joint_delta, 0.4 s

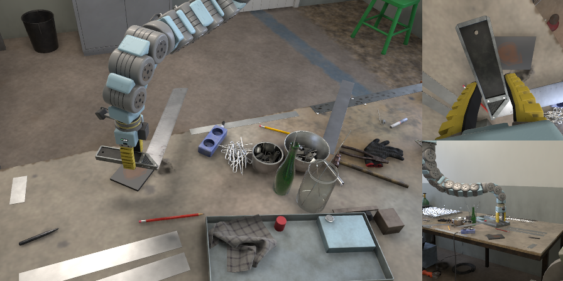R joints -9 14 31 11 42 -34 -106, 607 -337 127, 0 0 -100, -96 28 0, 44. Torso joints 341. Base. Camera 1310 -253 880, -70 13 -70, 12 99 6

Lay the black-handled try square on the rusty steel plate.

R500502499499494498497491 B579519443
